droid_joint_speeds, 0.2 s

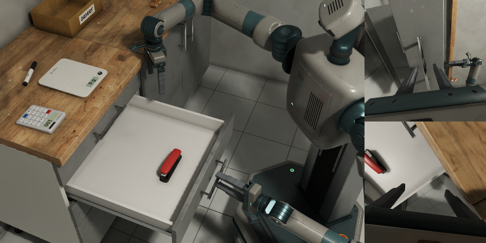R joints 77 76 -70 111 90 -98 35, 495 -486 205, 0 0 -100, 0 -100 0, 128. L joints -1 34 -50 122 -141 9 -108, 405 -43 34, 50 -86 -9, 6 -6 100, 52. Torso joints 514. Camera 877 798 1330, -25 -65 -72, -93 37 -1

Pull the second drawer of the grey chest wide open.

[0.00, 0.00, 0.00, 0.00, 0.00, 0.00, 0.00, 0.00, -0.15, 0.36, 0.00, 0.17, 0.06, -0.24, 0.01, 0.35, 0.000]
